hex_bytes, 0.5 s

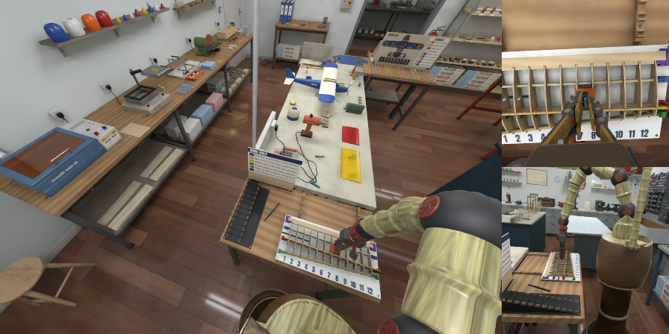R 454 958 233, 0 100 0, 94 0 -34, 11. Base. Camera 1041, 0 78 62, 100 0 0

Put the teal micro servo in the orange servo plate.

7ED8048B7800800800FFC800800800
